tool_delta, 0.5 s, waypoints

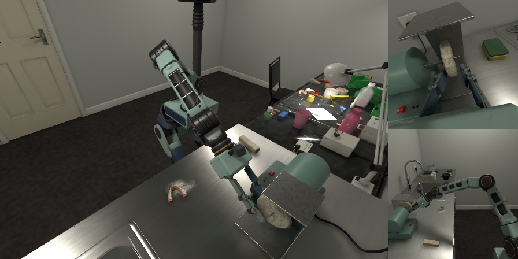R 192 476 285, 54 56 -62, -75 -1 -66, 40. Camera 550, 1 60 80, 100 -2 0

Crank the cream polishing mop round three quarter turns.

R512501480500487500500
